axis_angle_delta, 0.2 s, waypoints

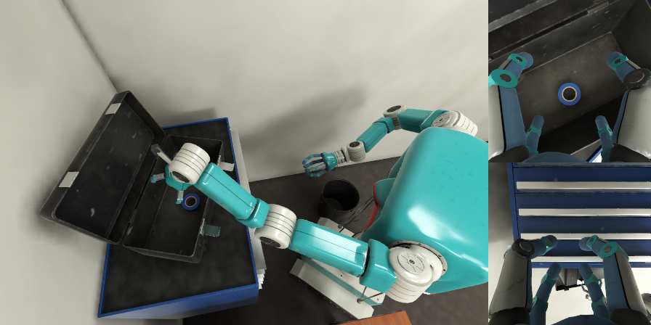R 411 -54 66, 67 67 -33, -34 66 67, 43, tips 0 -30 125, 25 0 126, 0 27 125, -26 0 125. L 668 396 376, 51 -1 -86, 60 -71 37, 113, tips 0 63 123, 63 0 123, 0 -63 123, -63 0 123. Camera 285 553 997, 34 -43 -84, -82 -58 -4

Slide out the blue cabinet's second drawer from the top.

right position: 2.2 3.2 -0.1; rotation: 0.68 -0.73 0.00 2.7; gripper: 8.3; thumb: 0.0 -1.9 -0.2; index: 2.3 0.0 -0.2; middle: 0.0 2.1 -0.2; ring: -2.1 0.0 -0.2
left position: 0.0 0.0 0.0; gripper: 11.3; index: 0.0 0.0 0.0; middle: 0.0 -0.1 0.0; ring: -0.1 0.0 0.0
